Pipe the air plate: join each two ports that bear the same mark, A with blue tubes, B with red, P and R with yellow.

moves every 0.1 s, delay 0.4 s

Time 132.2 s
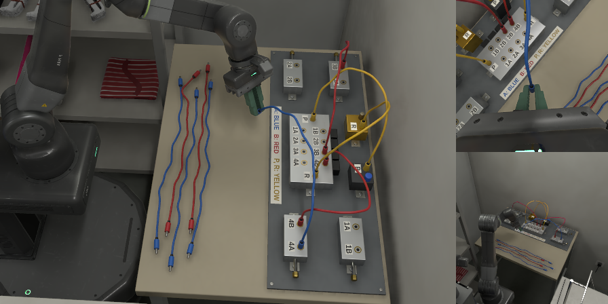C555 R521764463527591470426500433011e427664471

R530497468490492488500
R536501466491492490500
R536511469494494492500
R530520476497496495500
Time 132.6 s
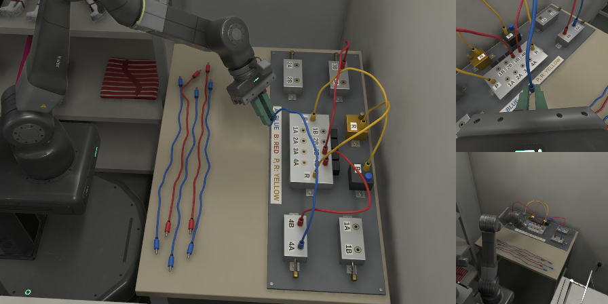C555 R529762452547577458433500426011e427664469

R520520485
R510514492499499499500
R503507497
hold
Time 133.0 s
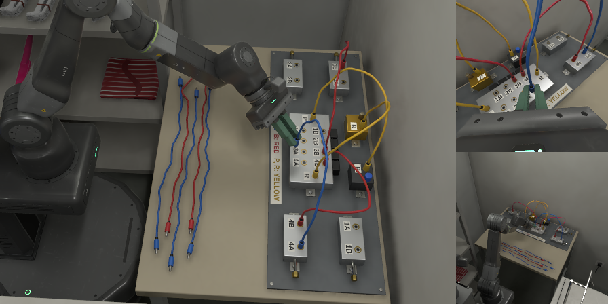C555 R544765439561566455441500419011e436668463

hold
R499499499
hold
hold
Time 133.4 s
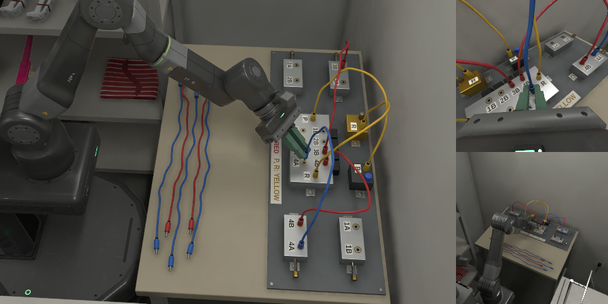C555 R548771436562564456442500418011e444673460

hold
hold
R499503500
R499506500
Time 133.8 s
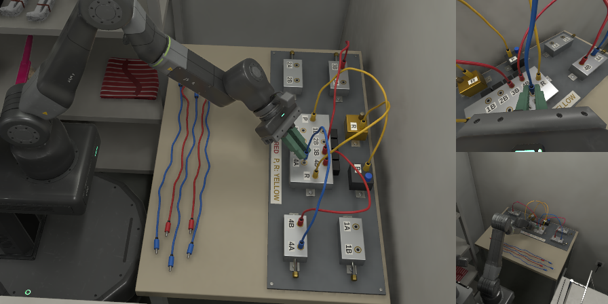C555 R548771436562564455442500418011e444673460

R499506499
R499504499
R499505500
R499506500
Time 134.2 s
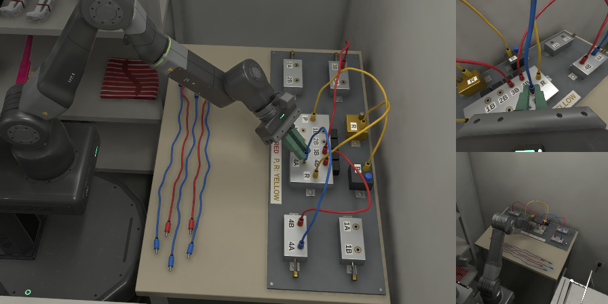C555 R548772436562564455442500418011e444673460

R499505500500500500500
hold
hold
R499509500501500501500
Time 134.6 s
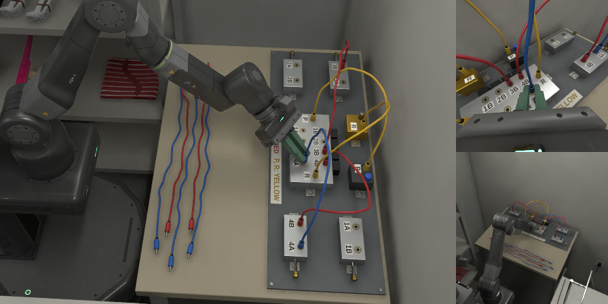C555 R548774436563564455442500418011e446674459

R499514501502500502500
R498517501502500503500
R498519501502500504500
R498518501503500504500
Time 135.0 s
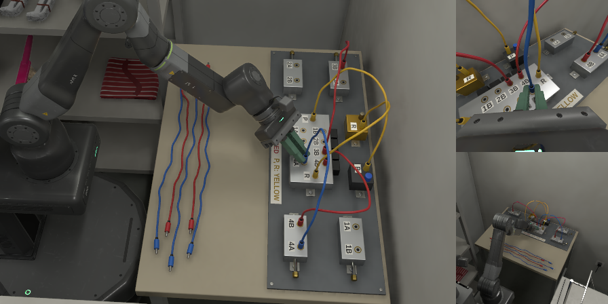C555 R548774436563564455442500418011e446675459

R498520501
R498521501503499505500
hold
hold
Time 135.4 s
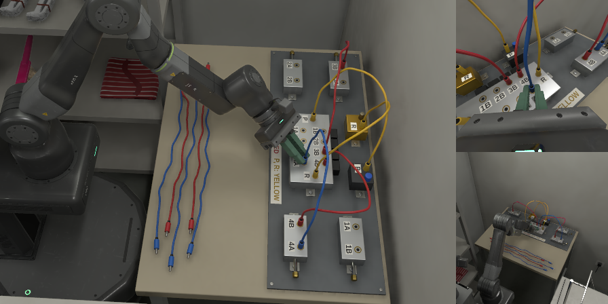C555 R548776436563563455442500419011e448676459

R499510500502500504500
R499500500501500502500
R499498500
R499498500500499500500
hold
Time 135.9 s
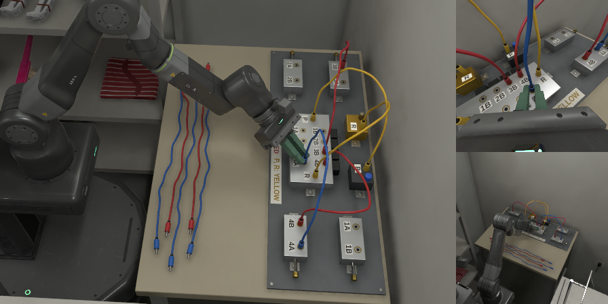C555 R548776436563563455442500419011e448676459

R499498501500500500500
hold
hold
R499499500
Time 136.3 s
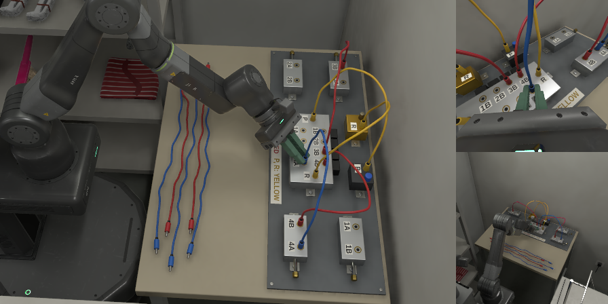C555 R548776436562564455442499418011e447675459

R499501500500500499510
hold
hold
hold
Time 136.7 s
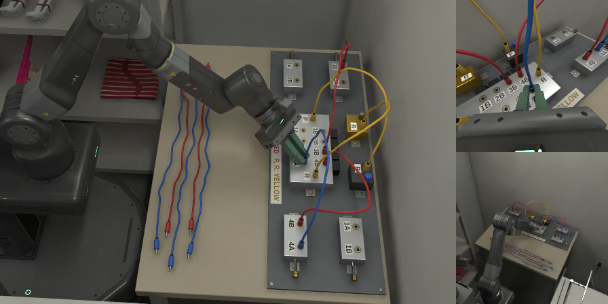C555 R548776436562564455442499419011e447675459

R499499500
R495493503
R490485507501501501500
R482474512502503503500
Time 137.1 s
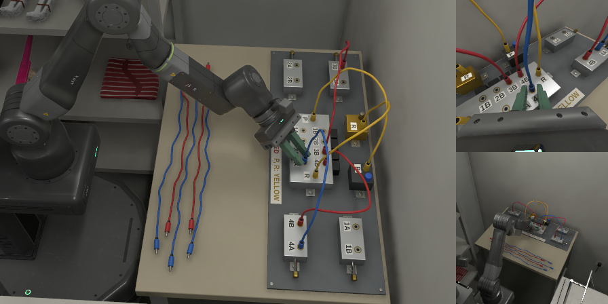C555 R548776436563564455442499419021e447675459

R474469518503505505500
R468474524506509507500
R465483527508512509500
R468493527509513510500
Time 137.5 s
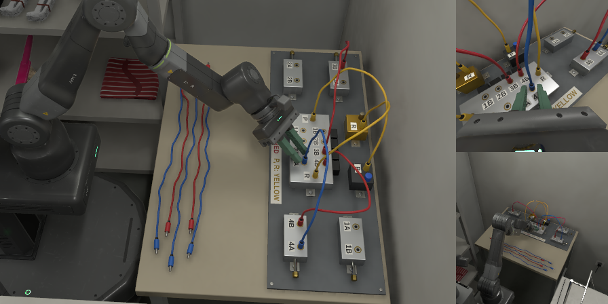C555 R546773437562564455442500419021e444673460

R473499526510513510500
R476502524511513510500
R477503523512512510500
R479504522512512509500
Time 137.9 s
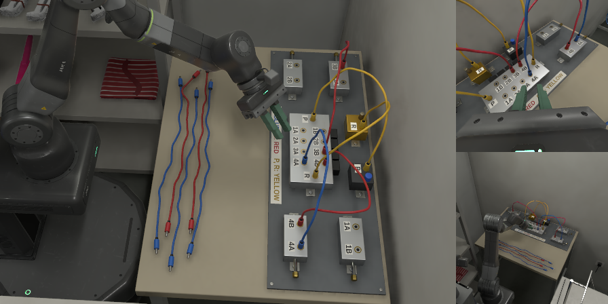C555 R533762447550574454432500427021e431666467

R480504521512512508500
R481504520513512508500
R482503519514511508500
R482503519514510507500
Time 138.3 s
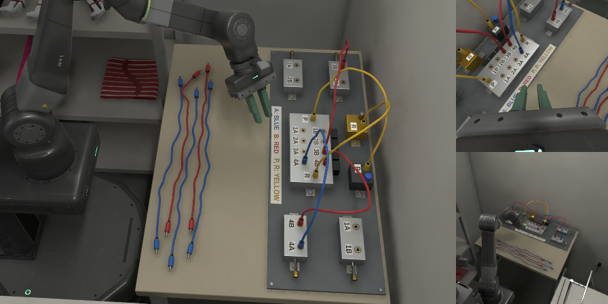C555 R522763458529587460420500441021e428664471

R482503518515510506500
R483503517515510506500
R484503516515510506500
R484503517516509505500
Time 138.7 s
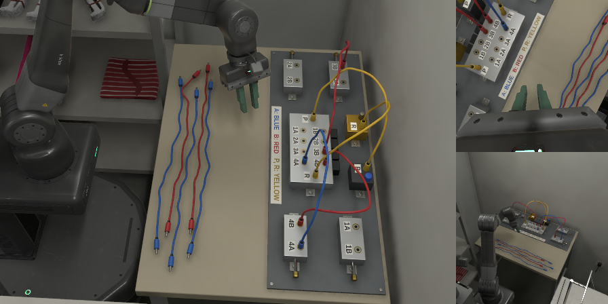C555 R514765467512596474410500456021e427664472

R484503516517509504500
R485503515517509503500
R486503515516508503500
R486502514517508503500
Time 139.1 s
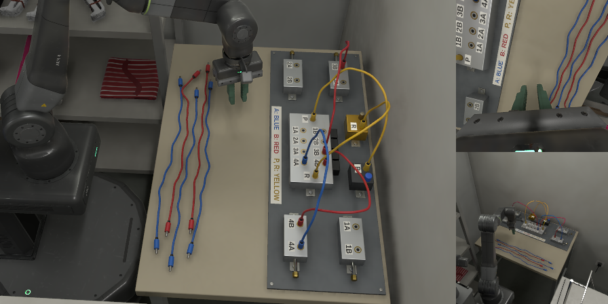C555 R507767475501600495405499470021e426663470

R486502514517508503500
R486503514517507502500
R487504513517507501500
R488504512518507501500
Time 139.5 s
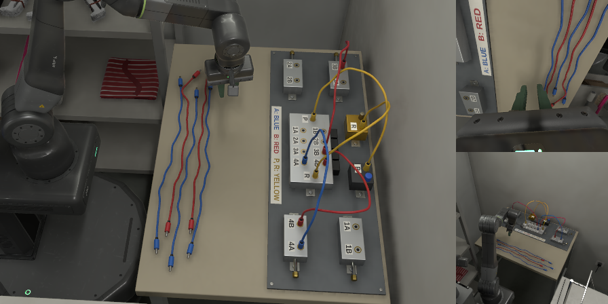C555 R500768482496598521401500483021e424662467

R488505512518507500500
R487508512517507500500
R488511512516506500500
R492514508511504500500
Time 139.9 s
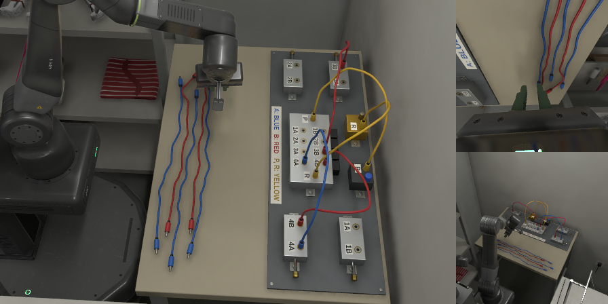C555 R495770489497589546400500494021e422661463

R496515503505502499500
R498509501
hold
hold
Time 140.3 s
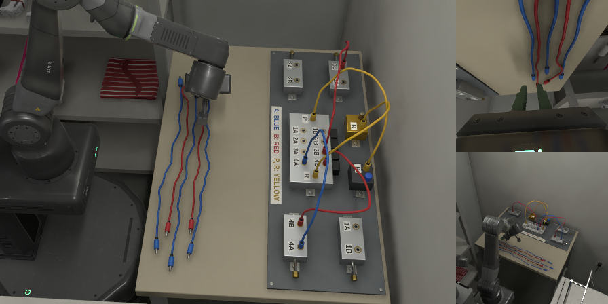C555 R490774494503574567400500505021e424662460

hold
hold
R500505511
R501510521
R502512522
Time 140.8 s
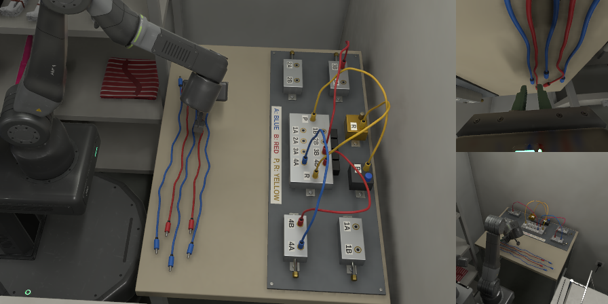C555 R489778495505571570400500506021e427663460

R502512517
R504508509
R506504502
R505504500
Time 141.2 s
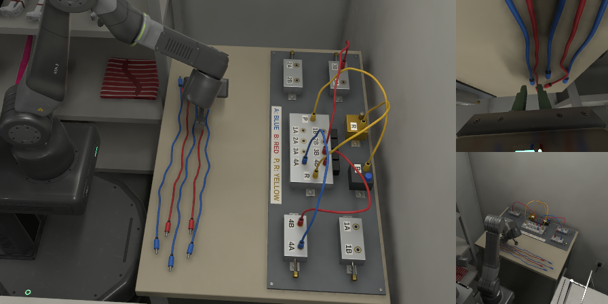C555 R489781501504571570400500506021e429664462

R501506500
R499504500
R499501499
hold
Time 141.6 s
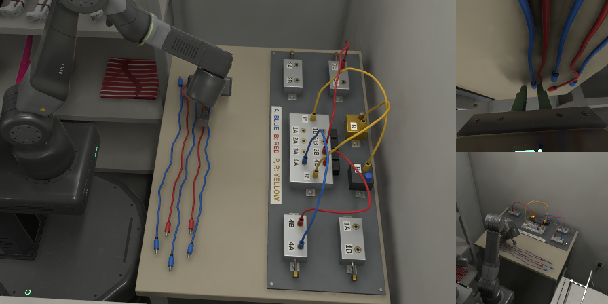C555 R492784504505571570400500506021e433666464

R499500499500500500479
hold
hold
hold
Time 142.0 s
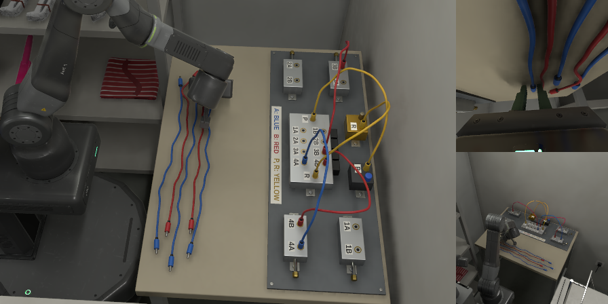C555 R492786504505571570400500506021e435667464

hold
R499500500
hold
hold
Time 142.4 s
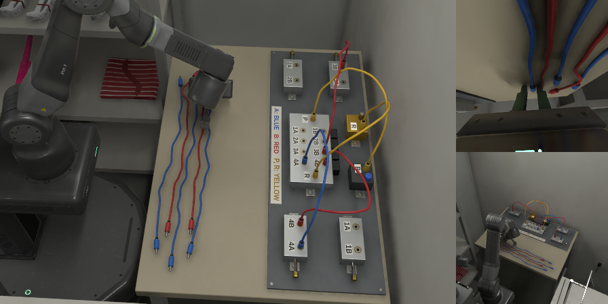C555 R492786504505571571400500506012e435667464

R499493500499499500500
R499485500498497500500
R499479500495493500500
R501476500491489500500
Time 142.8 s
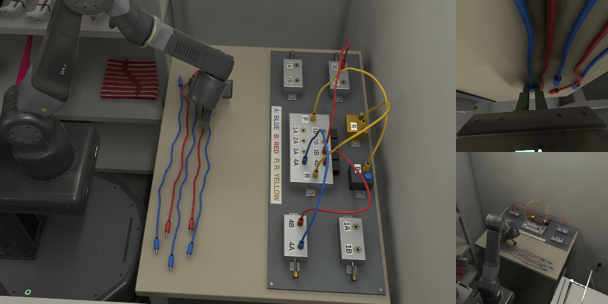C555 R492786504505571571400500506011e435667464

R503478500489486500500
R505480500488486499500
R507482499488486498500
R509484498489486497500
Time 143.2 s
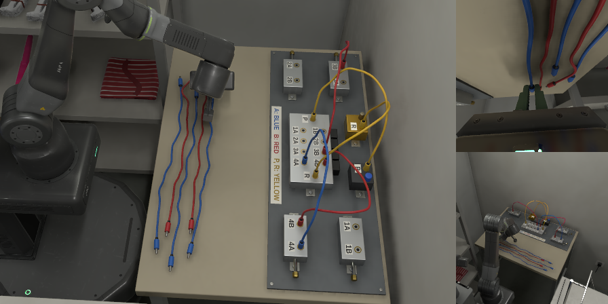C555 R492779504499575566400500499011e431665465

R512487498489486497500
R514488498489486497500
R515490498489486496500
R516491498490486495500
